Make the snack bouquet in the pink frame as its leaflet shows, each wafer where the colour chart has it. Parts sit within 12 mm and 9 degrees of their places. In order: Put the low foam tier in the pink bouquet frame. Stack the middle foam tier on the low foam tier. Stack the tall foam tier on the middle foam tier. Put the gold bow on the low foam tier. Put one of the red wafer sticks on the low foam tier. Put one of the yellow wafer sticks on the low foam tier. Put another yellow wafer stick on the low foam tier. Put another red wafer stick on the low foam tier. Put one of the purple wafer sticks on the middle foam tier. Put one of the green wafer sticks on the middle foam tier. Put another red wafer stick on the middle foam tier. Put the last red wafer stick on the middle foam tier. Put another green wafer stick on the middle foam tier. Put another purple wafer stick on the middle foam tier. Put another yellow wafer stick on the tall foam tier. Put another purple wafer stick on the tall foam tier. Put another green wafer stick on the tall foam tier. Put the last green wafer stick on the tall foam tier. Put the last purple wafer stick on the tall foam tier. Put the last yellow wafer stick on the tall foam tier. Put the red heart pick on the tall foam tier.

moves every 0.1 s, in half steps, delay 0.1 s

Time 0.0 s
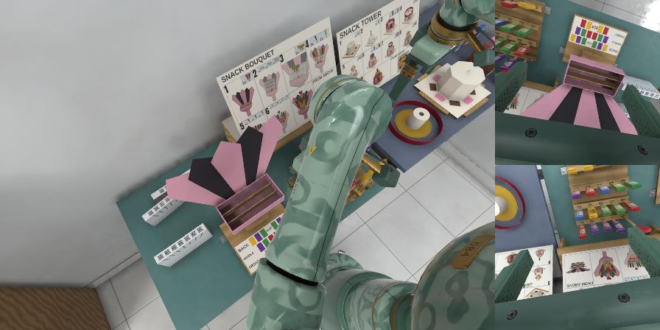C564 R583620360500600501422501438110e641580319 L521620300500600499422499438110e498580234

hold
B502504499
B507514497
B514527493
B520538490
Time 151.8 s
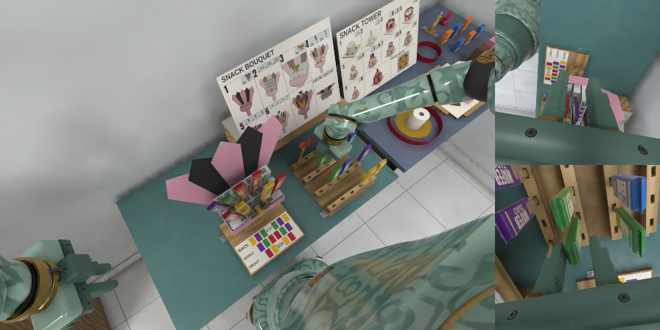C564 R548696353499600501558501418028e605597342 L429618257514598512443499582022e416566179

hold
R501498497500500500497
hold
R500500500500500500497
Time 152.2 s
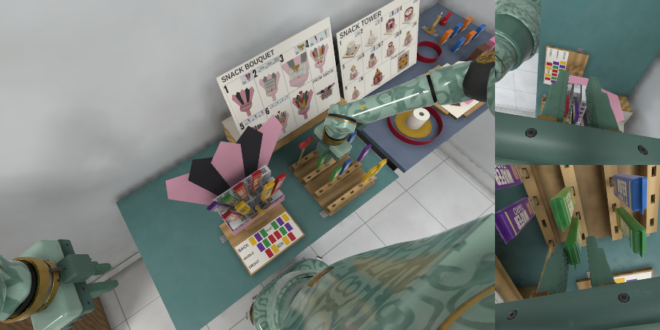C564 R548696353499600501558501418022e605597342 L429619257514598512443499582022e416566179

hold
R500500500500500500497
hold
R502498499500500500497
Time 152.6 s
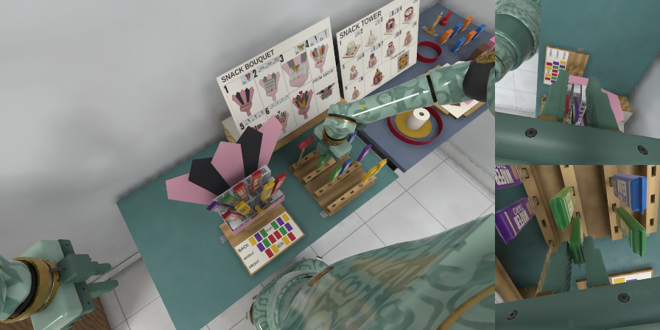C564 R548696353499600501558501418016e605597342 L429619257514598512443499582022e416566179

hold
R500500500500500500497
hold
hold
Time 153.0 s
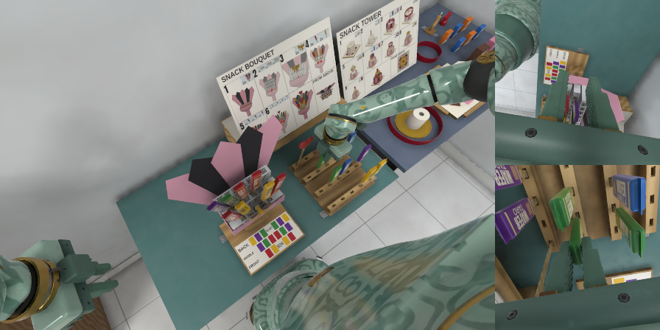C564 R548696353499600501558501418012e605597342 L429619257514598512443499582022e416566179

R500500500500500500496
R500500500500500500509
hold
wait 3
R499474498
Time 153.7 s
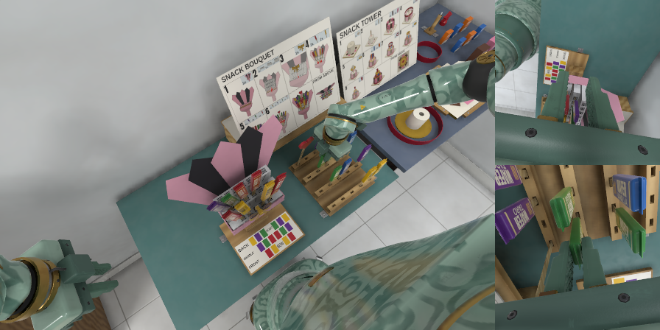C564 R548696353499600501558501418012e605597342 L429619257514598512443499582022e416566179

R499444496
R489422493499500503500
R476412484497500505500e513456508
R462410474495500506500e501456510
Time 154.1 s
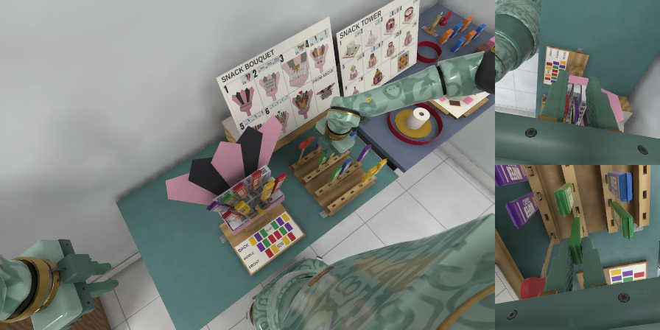C564 R547686352498600501558502418012e608592343 L429619257514598512443499582022e416566179

R452414467495500506500
R445416465494498506500
R445418465494498506500
R445416465494500506500
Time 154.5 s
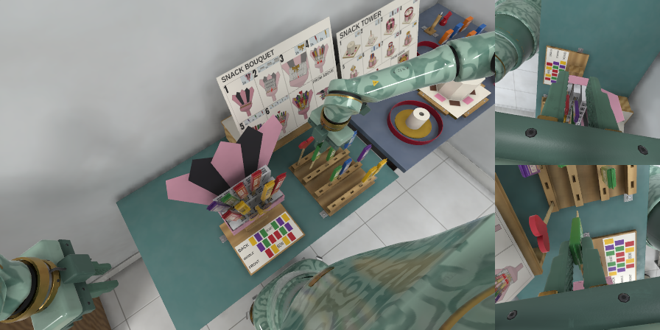C564 R537667346494600498558502419012e607584345 L429619257514598512443499582022e416566179

R446416462494500506500
R447418464494500508500
R445418465496500508500
R439422460495500506500
